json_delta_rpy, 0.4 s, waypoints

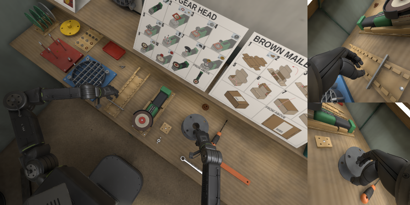R 597 -292 104, 3 2 -100, 82 57 3, 40, tips 12 13 104, 20 66 105, 6 66 105, -8 34 55, -18 33 50. L 529 241 81, 2 0 -100, -93 37 -2, 14, tips 13 -26 105, 20 -53 106, 5 -53 105, -8 -34 55, -18 -33 50. Base. Camera 355 -161 1013, 29 18 -94, 57 -82 2

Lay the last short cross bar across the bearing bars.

{"right": {"position": {"x": -10.2, "y": -169.7, "z": -32.8}, "rotation": {"roll": -0.8, "pitch": 1.0, "yaw": -23.1}, "index": {"index_x": -0.7, "index_y": 0.4, "index_z": 0.2}, "middle": {"middle_x": 0.0, "middle_y": 0.1, "middle_z": 0.0}, "ring": {"ring_x": 0.0, "ring_y": 0.1, "ring_z": -0.5}, "little": {"little_x": 0.2, "little_y": -0.1, "little_z": 0.0}}, "left": {"position": {"x": -21.8, "y": -18.1, "z": -17.0}, "rotation": {"roll": 0.3, "pitch": 0.6, "yaw": 21.4}, "thumb": {"thumb_x": 0.2, "thumb_y": 0.8, "thumb_z": 0.2}, "index": {"index_x": 0.3, "index_y": -0.5, "index_z": 0.2}, "middle": {"middle_x": 0.0, "middle_y": 0.1, "middle_z": -0.3}, "ring": {"ring_x": 0.0, "ring_y": 0.0, "ring_z": 0.1}, "little": {"little_x": 0.7, "little_y": 0.5, "little_z": 0.8}}, "base": {"forward": -0.1, "left": 0.2, "turn_left": 0.0}}
